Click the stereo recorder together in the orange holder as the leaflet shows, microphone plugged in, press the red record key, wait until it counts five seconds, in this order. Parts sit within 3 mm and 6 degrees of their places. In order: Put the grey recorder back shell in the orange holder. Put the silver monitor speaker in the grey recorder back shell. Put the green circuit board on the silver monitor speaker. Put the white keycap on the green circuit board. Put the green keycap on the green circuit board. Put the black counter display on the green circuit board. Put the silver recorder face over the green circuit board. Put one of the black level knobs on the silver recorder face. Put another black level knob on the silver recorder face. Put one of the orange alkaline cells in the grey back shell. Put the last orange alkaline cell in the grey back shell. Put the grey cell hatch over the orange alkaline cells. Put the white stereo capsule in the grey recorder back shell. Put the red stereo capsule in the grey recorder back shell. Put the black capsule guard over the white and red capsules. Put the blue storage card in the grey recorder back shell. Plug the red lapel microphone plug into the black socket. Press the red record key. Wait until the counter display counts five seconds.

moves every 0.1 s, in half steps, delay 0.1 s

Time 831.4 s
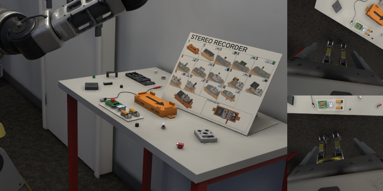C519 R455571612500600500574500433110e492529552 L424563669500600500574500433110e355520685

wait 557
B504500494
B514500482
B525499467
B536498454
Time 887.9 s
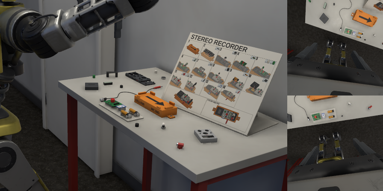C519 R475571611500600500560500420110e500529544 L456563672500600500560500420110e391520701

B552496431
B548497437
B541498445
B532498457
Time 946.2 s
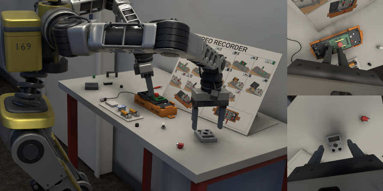C519 R557640587500600500402500479076e520556533 L512636656523597501501500400019e470555715

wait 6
L500502500
L500506500
L500510500
L500514500
L500518500
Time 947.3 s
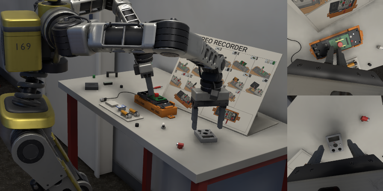C519 R557640587500600500402500479076e520556533 L512636656523597501502500400011e470555715

L500522500
L500522502
hold
L500518502
L500506500
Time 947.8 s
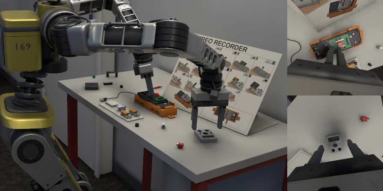C519 R556640587500600500402500479076e520556533 L512636656524597501501500400011e470556715

L498502500
L498500500
hold
hold
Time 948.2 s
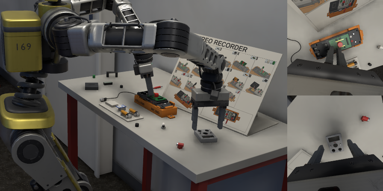C519 R557640587500600500402500479076e520556533 L512636655523597501501500400011e470556715

hold
L502500500500500500510
L502500500500500500506
hold
hold
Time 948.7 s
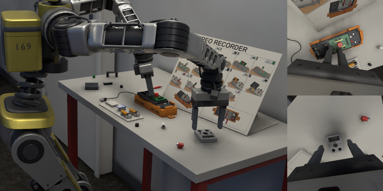C519 R557640587500600500402500479076e520556533 L512636656523597501502500400017e470556715

L498494500
L498484500
L494474511500498500500
L482470529500492502500
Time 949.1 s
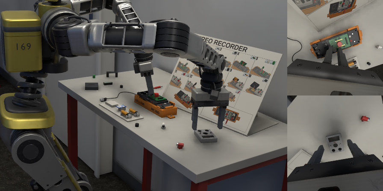C519 R557640587500600500402500479076e520556533 L512633656523597501502500400017e469554716

L465476552499484504516
L449490576499478506500
L442500590500476508500e423496558
L439504592500478508500e414498556
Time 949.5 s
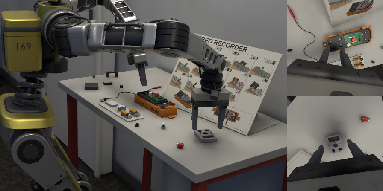C519 R557640587500600500402500479076e520556533 L503630669520598503515500401033e460552724

L438506590499478506500e404504553
L438510590499476506500
L439510592498476508500
L437512592498478508500
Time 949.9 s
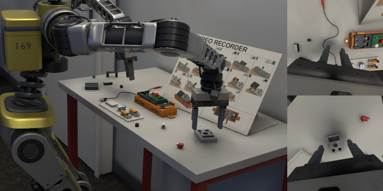C519 R557640587500600500402500479076e520556533 L490632689514599505532500405033e439553736

L438514590499478506500
L440514588499476506500
L440514590498476508500
L440514590496476507500
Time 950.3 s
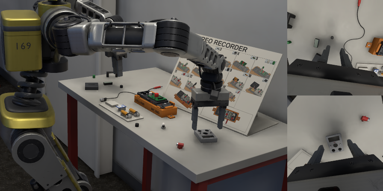C519 R557640587500600500402500479076e520556533 L476634709509600505548500412033e414559741

L440514590497476506500
L438514590497478506500
L440514588497478506500
L443514583497478506500
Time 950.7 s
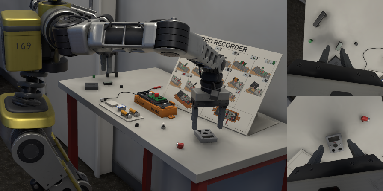C519 R557640587500600500402500479076e520556533 L461638732503600502564500423033e389567736

L449512574497480506500
L457510561499484504500
L468508547500488502500
L480504531500492502500
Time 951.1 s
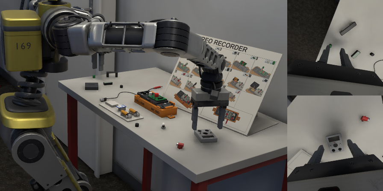C519 R557640587500600500402500479076e520556533 L452640744501600501573500431033e383569734

L488502518500496502500e496506497
Le496510497
hold
hold
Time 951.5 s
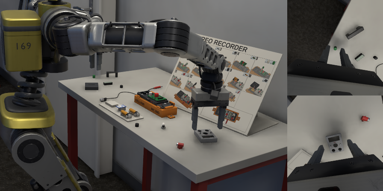C519 R557640587500600500402500479076e520556533 L450640748500600500575500433033e381570733

hold
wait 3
L497508495
L494516489
L494522489500498500500
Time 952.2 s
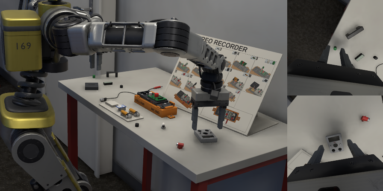C519 R557640587500600500402500479076e520556533 L450641747500600500575500433033e381570733

L494528489
L497528493
L499522496
L500514500
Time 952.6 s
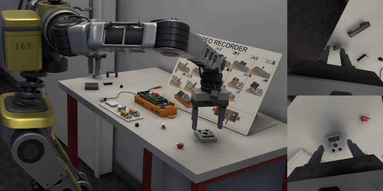C519 R557640587500600500402500479076e520556533 L449647745500600500575500434033e381570733

L500510500e505490505
hold
hold
hold
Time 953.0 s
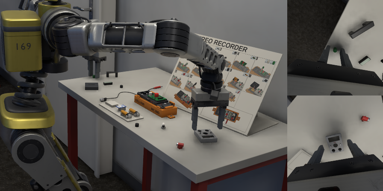C519 R557640587500600500402500479076e520556533 L449649745500600500575500434033e382568733

L500500500500500500473
hold
hold
hold
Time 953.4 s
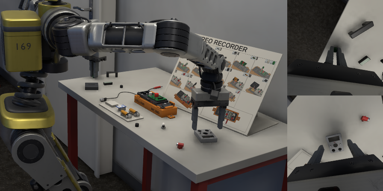C519 R557640587500600500402500479076e520556533 L449649745500600500575500434011e382568733

L500498500
L500488500
L500476500
L505460495500498500500
L513450484500496500500
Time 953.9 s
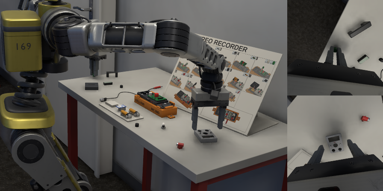C519 R557640587500600500402500479076e520556533 L449645745500600500575500434011e381569733

L532458459500494500500
L553470435500492500500
L562480422500492500500
L565486419498492500500
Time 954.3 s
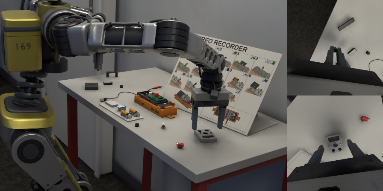C519 R557640587500600500402500479076e520556533 L456637736500600501578500437011e385567735

L565488419498492500500
L564490421500492500500e590480518
L565490419500492500500e597476513
L565488419498492500500e600474507
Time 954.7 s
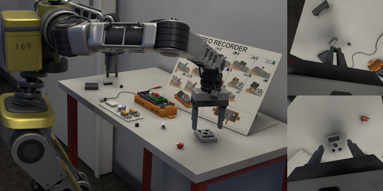C519 R557640587500600500402500479076e520556533 L471634716499600501582501443011e409562741

L564486421498492500500e600476499
L564488421500492498500
L564490421500492498500
L565490419498492500500
